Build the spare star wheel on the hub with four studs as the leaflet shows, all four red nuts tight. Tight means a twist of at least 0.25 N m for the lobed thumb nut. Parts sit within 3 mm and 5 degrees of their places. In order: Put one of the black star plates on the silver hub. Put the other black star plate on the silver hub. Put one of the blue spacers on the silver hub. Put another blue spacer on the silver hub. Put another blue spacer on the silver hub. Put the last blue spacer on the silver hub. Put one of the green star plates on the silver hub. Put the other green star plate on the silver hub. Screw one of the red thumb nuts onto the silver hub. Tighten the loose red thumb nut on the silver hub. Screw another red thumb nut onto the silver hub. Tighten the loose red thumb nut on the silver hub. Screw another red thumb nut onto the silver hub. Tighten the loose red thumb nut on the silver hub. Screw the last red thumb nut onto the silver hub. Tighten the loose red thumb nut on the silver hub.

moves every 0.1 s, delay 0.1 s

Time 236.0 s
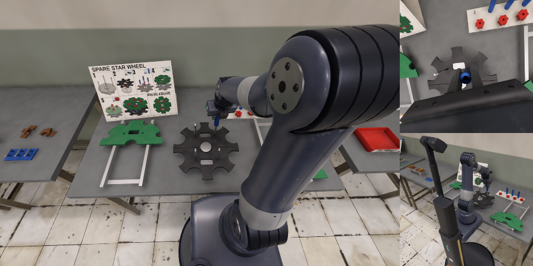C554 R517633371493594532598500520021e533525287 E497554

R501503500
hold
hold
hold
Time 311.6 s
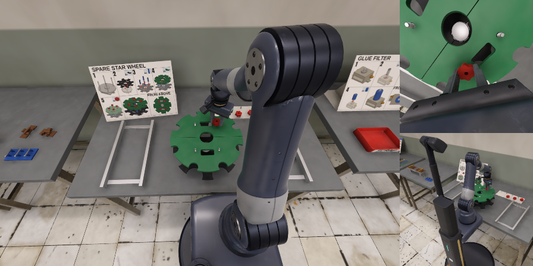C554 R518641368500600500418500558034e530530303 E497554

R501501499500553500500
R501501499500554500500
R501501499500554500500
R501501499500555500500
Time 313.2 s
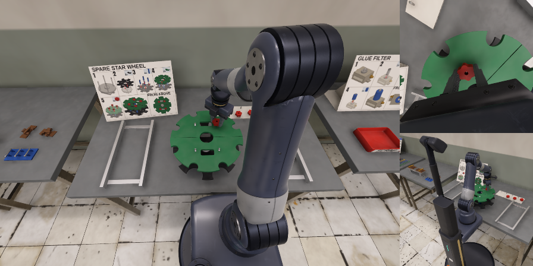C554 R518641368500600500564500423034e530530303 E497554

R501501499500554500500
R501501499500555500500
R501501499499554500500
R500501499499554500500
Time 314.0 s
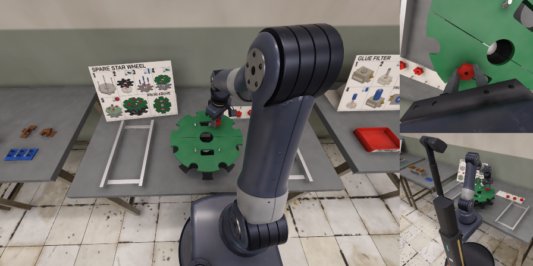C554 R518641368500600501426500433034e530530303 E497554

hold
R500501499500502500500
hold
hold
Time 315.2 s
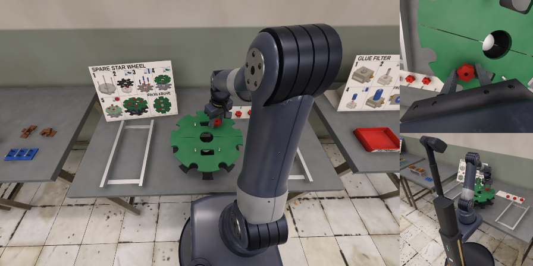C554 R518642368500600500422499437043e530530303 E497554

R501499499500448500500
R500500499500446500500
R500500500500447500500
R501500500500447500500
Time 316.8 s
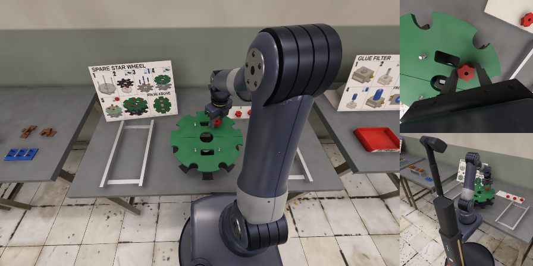C554 R518642368500600500565500576043e530530303 E497554

R501500500500448500500
R501499500500448500500
R501499499500448500500
R500500499500447500500
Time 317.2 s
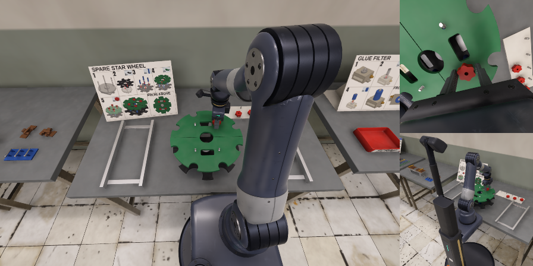C554 R518642368500600500491500600043e530530303 E497554

R500500500500447500500
R501499500500447500500
R501499499500451500500
R501500499500469500500
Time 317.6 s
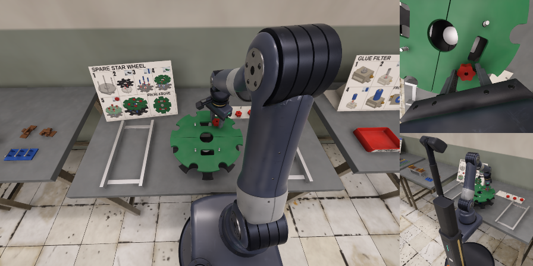C554 R518642368500600500429500570043e530530303 E497554

hold
hold
R500499499500500500460
R500499499500500500460
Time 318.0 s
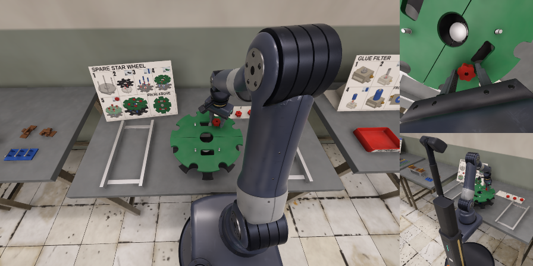C554 R518642368500600500418500557043e530530303 E497554

R500499500500500500460
hold
R501500500500504501500
R501500500500523500500
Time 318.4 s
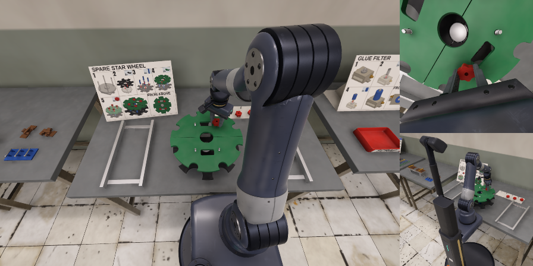C554 R518642368500600500418500557034e530530303 E497554

R501500500500542500500
R501500499500551500500
R501500499500552500500
R501500499500553500500
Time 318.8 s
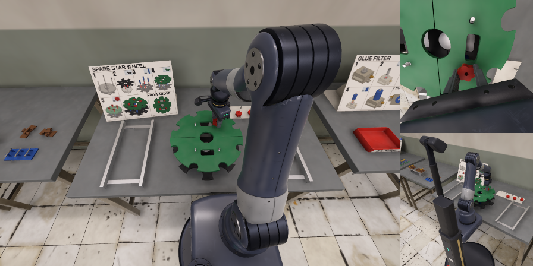C554 R518642368500600500477500597034e530530303 E497554

R501500499500553500500
R501500499500552500500
R501500499500553500500
R501500499500553499500
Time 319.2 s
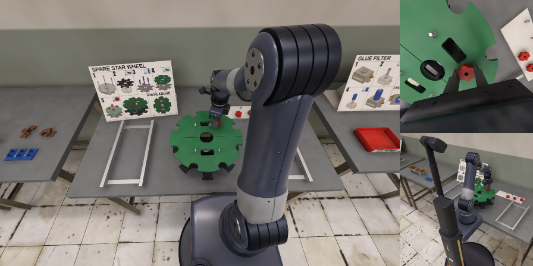C554 R518642368500600500545500589034e530530304 E497554

R501500499500553499500
R501500498500553499500
R501500498500553499500
R501500498500553500500
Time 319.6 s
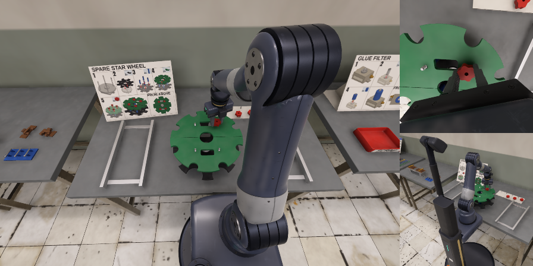C554 R518642368500600500596500529034e530530303 E497554

R501500498500552500500
R501500498500553500500
R500500498499553500500
R500500498499554500500
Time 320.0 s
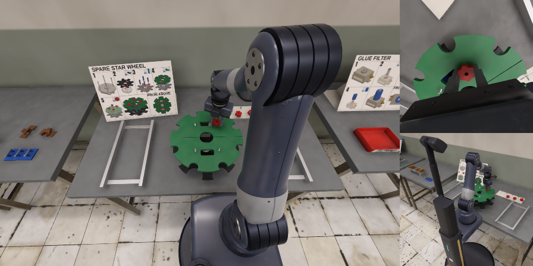C554 R518642368500600500582500443034e530530303 E497554

R500500498499553500500
R500500498499552500500
R500500499499553500500
R500500499499553500500
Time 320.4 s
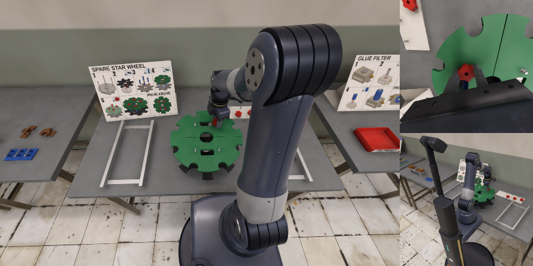C554 R518642368500600500526500403034e530530303 E497554

R500500499500553500500
R500500499500553500500
R500500499500552500500
R500500499500553500500
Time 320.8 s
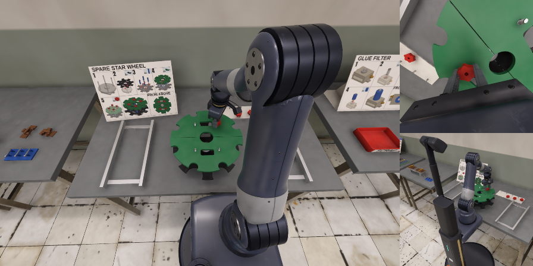C554 R518642368500600500447500415034e530530303 E497554

R500500499500549500500
R500500499500531500500
R500500500500511500500
hold
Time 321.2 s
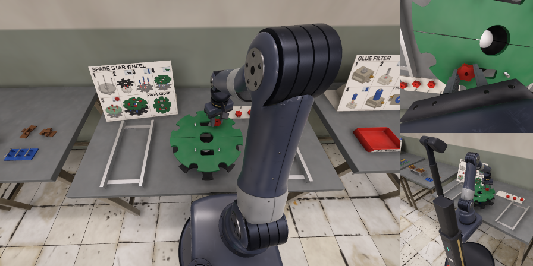C554 R518642368500600500410500457034e530530303 E497554

hold
R500500500500500500510
hold
hold
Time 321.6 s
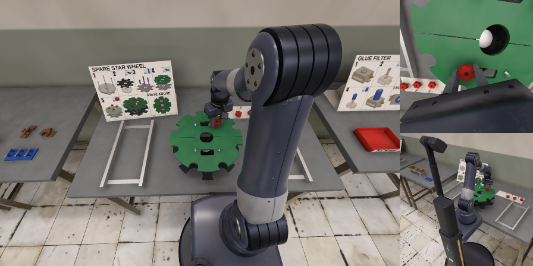C554 R518642368500600500410500457040e530530304 E497554

hold
R501499499500496500500
R501499499500477500500
R501499499500458500500
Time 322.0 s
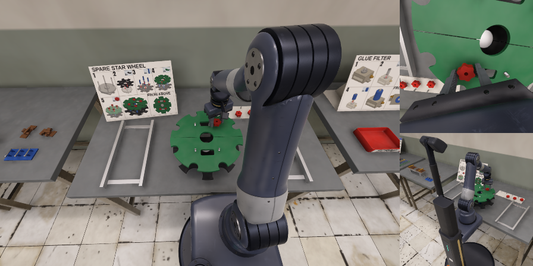C554 R518642368500600500417500444044e530530304 E497554

R501500499500449500500
R500500499500447500500
R500500500500447500500
R501499500499447500500
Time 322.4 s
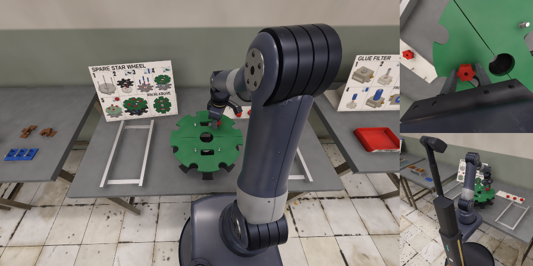C554 R518642368500600500471500404044e530530303 E497554

R501499499499447500500
R501500499500448501500
R500500499500447501500
R500499500500447500500
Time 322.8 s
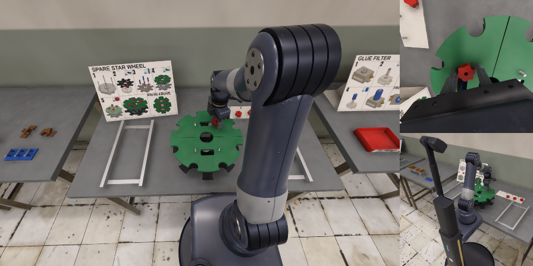C554 R518642368500600500557500418044e530531304 E497554

R500499500500446500500
R501500499500446500500
R501500499500447500500
R501499499500448500500
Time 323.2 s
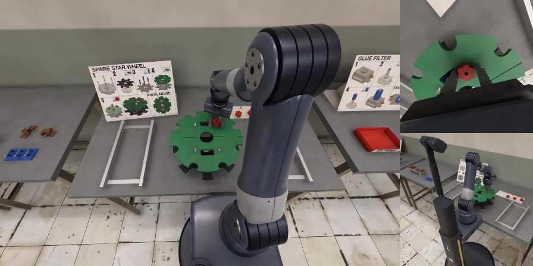C554 R518642368500600500597500476044e530531304 E497554

R501499500500448500500
R501500500500447500500
R500500499500448500500
R500499499500446500500
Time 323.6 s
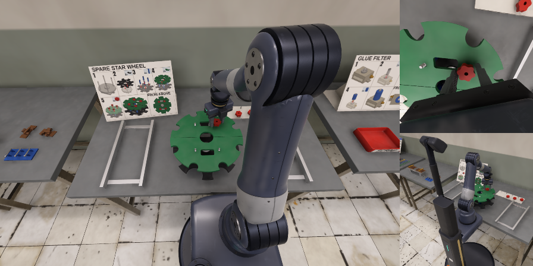C554 R518642368500600500585500553044e530531304 E497554

R501499499500448500500
R501500500500448500500
R500500500500448500500
R500499499500447500500
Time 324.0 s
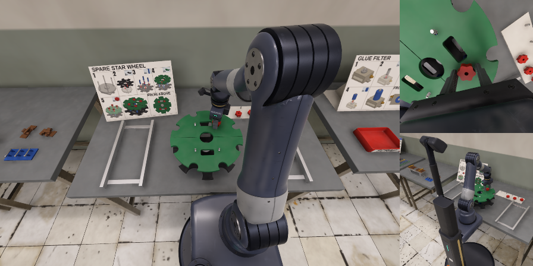C554 R518642368500600500520500598044e530530304 E497554

R501499499500448500500
R501500499500447500500
R501500500500447500500
R500499499500450500500
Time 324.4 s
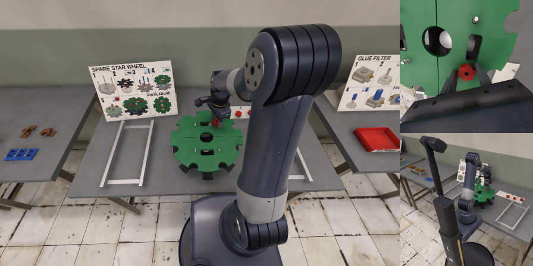C554 R518642368500600500444500583044e530530304 E497554

R500499499500469500500
hold
R501500500
R501500500500500500460
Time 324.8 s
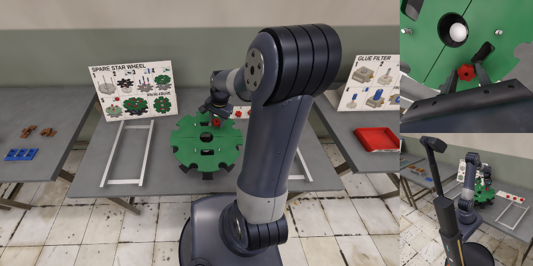C554 R518642368500600500417500556044e530530304 E497554

R501500499500500500460
R501499499500500500460
R501499499500500500465
R501499499500504500500
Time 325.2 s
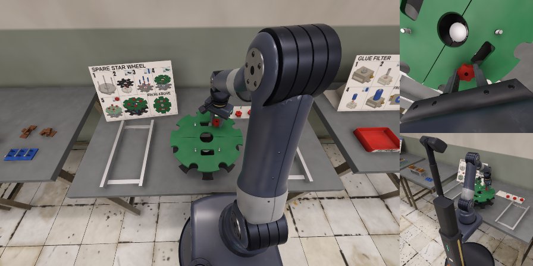C554 R518642368500600500417500556034e530530304 E497554

R501499499500523500500
R501499499500543500500
R501499499500552500500
R501499499500552500500
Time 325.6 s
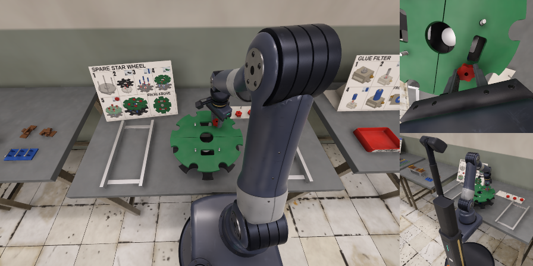C554 R518642368500600500449500586034e530530304 E497554

R501499499500553500500
R501499499500553500500
R501499499500554500500
R501499499500553500500
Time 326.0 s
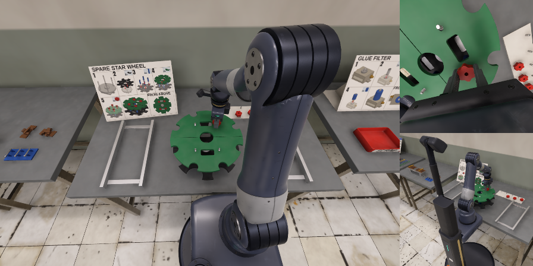C554 R518642368500600500526500596034e530531304 E497554

R501499499500553500500
R501499499500553500500
R501499499500553500500
R501499499500552500500
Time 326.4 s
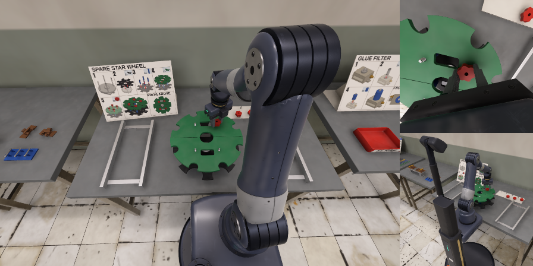C554 R518642368500600500588500547034e530531304 E497554

R501499499500552500500
R501499499500554500500
R501499499500553500500
R500499499500552500500
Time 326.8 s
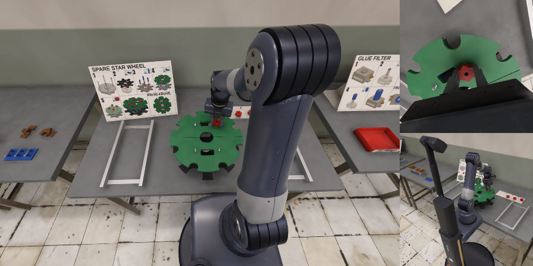C554 R518642368500600500592500460034e530531304 E497554

R500499499500552500500
R500499499500553500500
R500499499500553500500
R500499499500552500500
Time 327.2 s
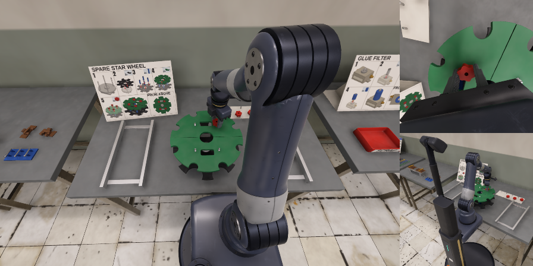C554 R518642368500600500544500410034e530531304 E497554

R500499499500553500500
R500499499500553500500
R500499499500553500500
R500499499500553500500
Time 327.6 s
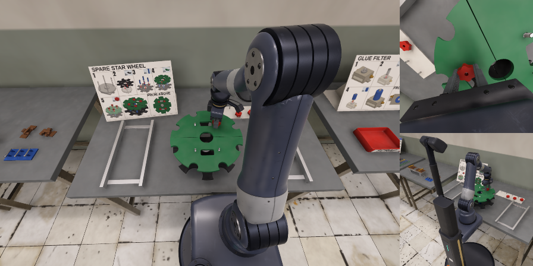C554 R518642368500600500456500410034e530531304 E497554

R500499499500553500500
R500499499500550500500
R500499499500530500500
hold
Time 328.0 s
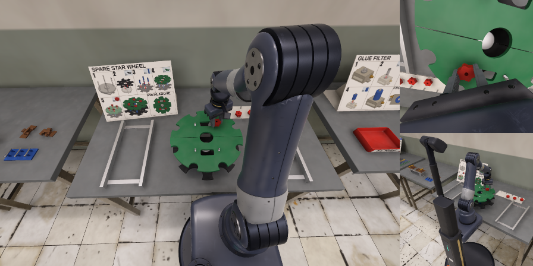C554 R518642368500600500410500456034e530531304 E497554

hold
R500499499500500500500
R500499499500500500510
hold
hold
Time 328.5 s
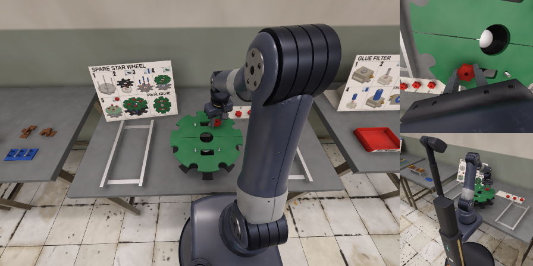C554 R518642368500600500410500457041e530530304 E497554

hold
R501500500500497500500
R501500500500479500500
R501500499500460500500
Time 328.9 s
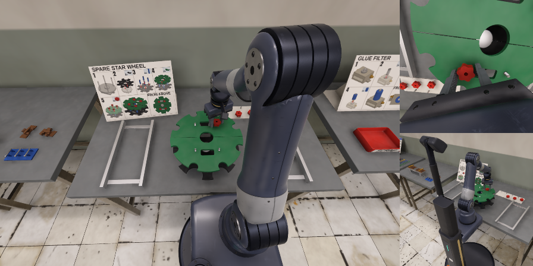C554 R518642368500600500413500451044e530531304 E497554

R501499499500452500500
R501499499500451500500
R500499500500450500500
R500500500500451500500
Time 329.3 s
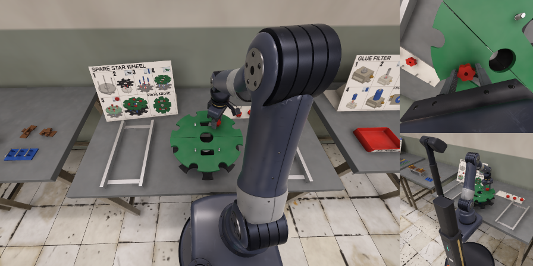C554 R518642368500600500467500405044e530531304 E497554

R501500499499451500500
R501500499499450500500
R501499500500450501500
R500499499500449501500
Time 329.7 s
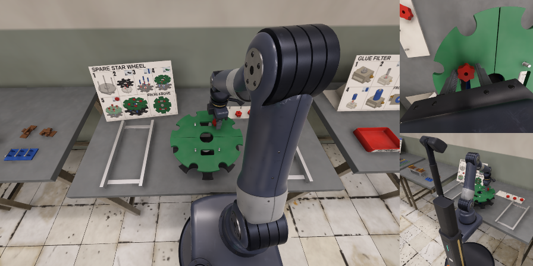C554 R518642368500600499532499405044e530531304 E497554

R500499499500450500500
R501500499500450500500
R501500500500450500500
R501500500500450500500
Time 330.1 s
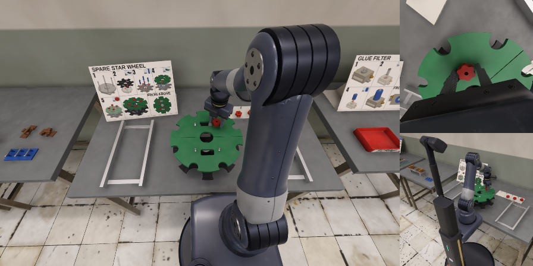C554 R518642368500600500593500463044e530531304 E497554

R500499499500450500500
R500499499500450500500
R501499499500451500500
R501500500500450500500
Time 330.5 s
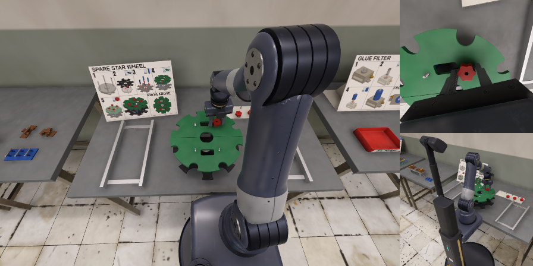C554 R518642368500600500593500537044e530531304 E497554

R501500500500450500500
R500500499500450500500
R500499499500451500500
R501499499500453500500
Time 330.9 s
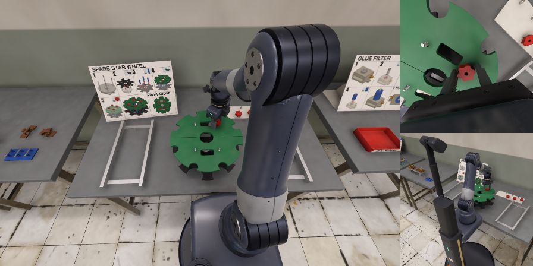C554 R518642368500600500550500586044e530531304 E497554

R501499500500472500500
R501500500500491500500
R500500499
R500500499500500500460
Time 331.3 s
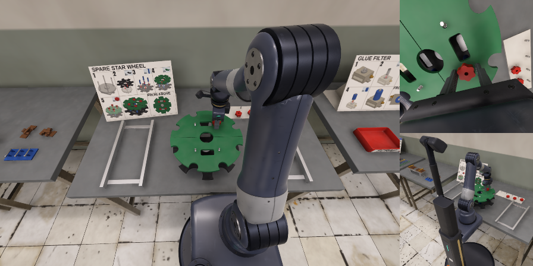C554 R518642368500600500508500600044e530531304 E497554

R501499499500500500460
R501499500500500500460
R501499499
R501499499500504500500
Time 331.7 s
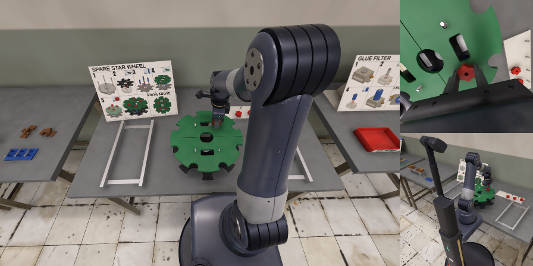C554 R518642368500600500507500600034e530531304 E497554

R501499499500521500500
R501499499500539500500
R501499499500547500500
R501499499500549500500
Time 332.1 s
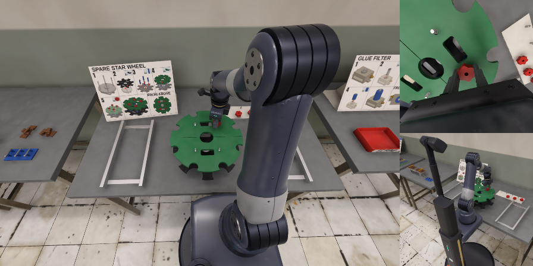C554 R518642368500600500537500593034e530531304 E497554

R501499499500549500500
R501499499500548500500
R501499499500548500500
R501499499500549500500
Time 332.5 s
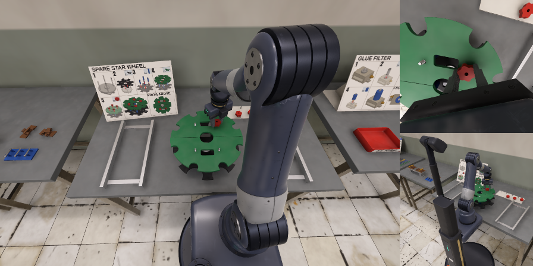C554 R518643368500600500594500535034e530531304 E497554

R501499499500549500500
R501499499500548500500
R500499499500548500500
R500499499500549500500
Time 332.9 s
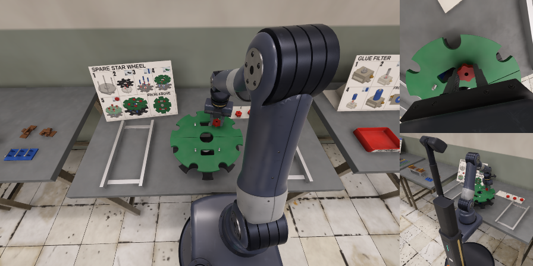C554 R518643368500600500593500462034e530531304 E497554

R500499499500549500500
R500499499500549500500
R500499499500549500500
R500499499500548500500
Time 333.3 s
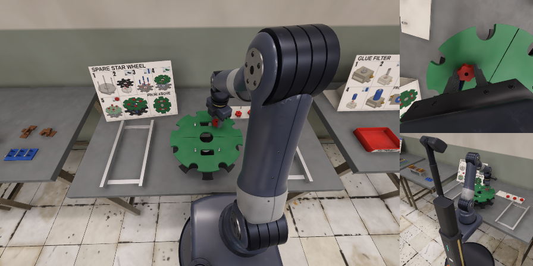C554 R518643368500600500542500409034e530531304 E497554

R500499499500548500500
R500500499500545500500
R500499499500528500500
R500499499500511500500
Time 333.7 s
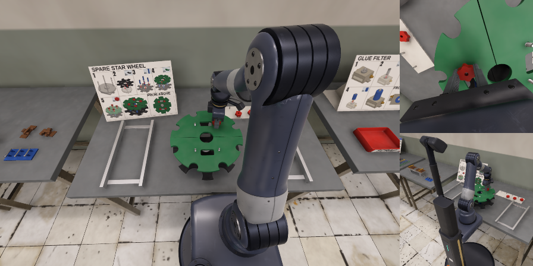C554 R518643368499600500478500402034e530531304 E497554

hold
hold
R500499499500502500512
hold
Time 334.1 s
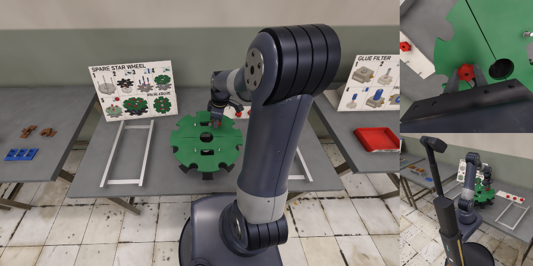C554 R518643368499600500475500403034e530531304 E497554

hold
hold
hold
hold
R501490500
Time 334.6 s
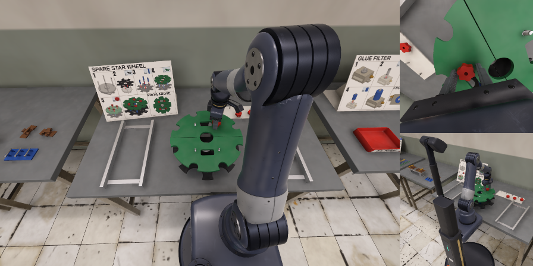C554 R518642368499600500473500404046e530531304 E497554

R502481501500498500500
R507476507500488500500
R514477515500476500500
R519488521500468500500
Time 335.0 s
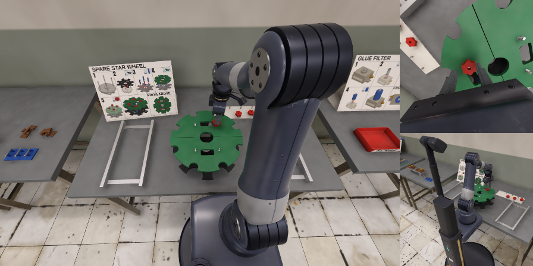C554 R520634371500600500486500401046e531529301 E497554

R520501523500464500504
R521510525500462500500
R522515525500461500500
R522517524500461500500
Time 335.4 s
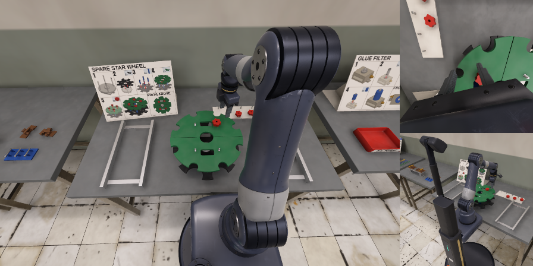C554 R529636383500600499546499411050e534534311 E497554

R522519524501461500500
R521519524501462500500
R521520524501461500500
R521520524500461500500
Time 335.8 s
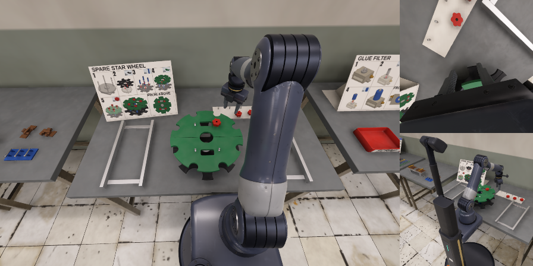C554 R539645394500600499588500453050e538542322 E497554

R521520524500462500500
R521521524501462500500
R521521524501461500500
R521521524501461500500
